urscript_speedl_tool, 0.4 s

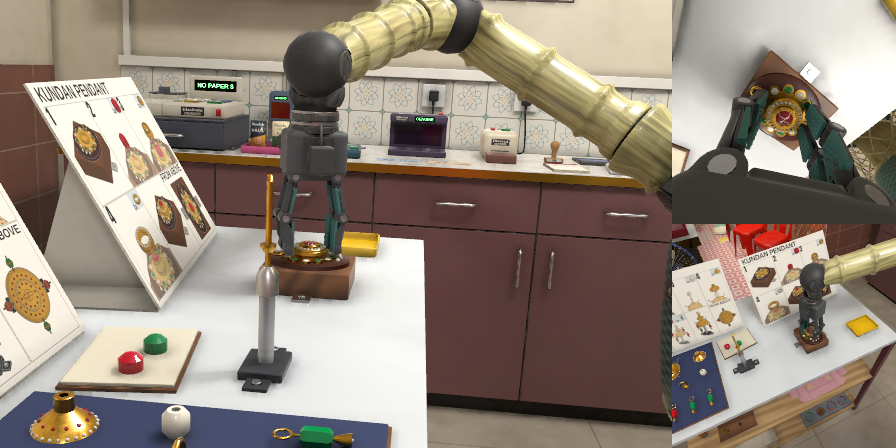R -26 233 963, -1 100 -1, 97 1 26, 52. Camera 1152, 1 21 98, 100 -4 0

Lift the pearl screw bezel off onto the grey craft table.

speedl(in_tool([-0.002, 0.000, 0.001, -0.01, 0.00, 2.01]), a=5)
rq_move(137)
